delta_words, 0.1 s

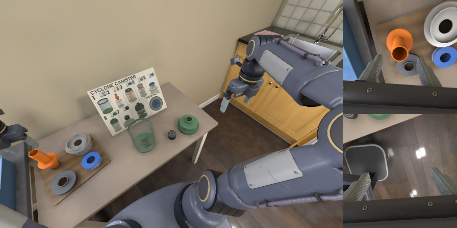R 259 394 385, 0 100 0, 92 0 40, 110. L -619 533 263, 0 100 0, 92 0 40, 62. Base. Camera 748, 0 76 65, 100 0 0

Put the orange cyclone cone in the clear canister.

R right 0 L down 5 B500500500
